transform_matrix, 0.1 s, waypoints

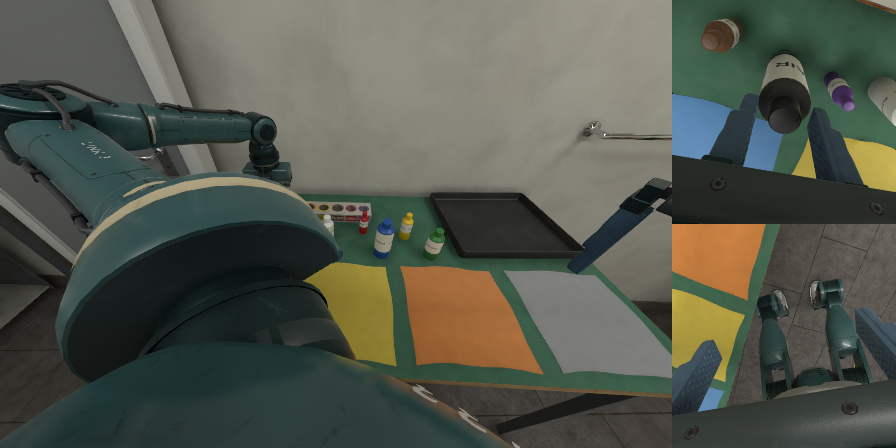R 352 15 349, 0 0 -100, 0 -100 0, 110. L 176 603 143, 0 0 -100, 87 -49 0, 42. Base. Head 60 41. Camera 71 73 520, 37 65 -66, 87 -50 0
right matrix: 1.000 -0.001 0.000 0.352 -0.001 -1.000 0.001 0.015 0.000 -0.001 -1.000 0.349; gripper: 0.110
left matrix: 0.492 0.871 -0.003 0.176 0.871 -0.492 0.003 0.603 0.001 -0.005 -1.000 0.143; gripper: 0.042
base: 0.000 0.000 0.000
head: 1.052 0.720

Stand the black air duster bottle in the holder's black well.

left matrix: 0.493 0.870 -0.006 0.176 0.870 -0.493 -0.002 0.603 -0.004 -0.004 -1.000 0.144; gripper: 0.000
head: 1.050 0.720
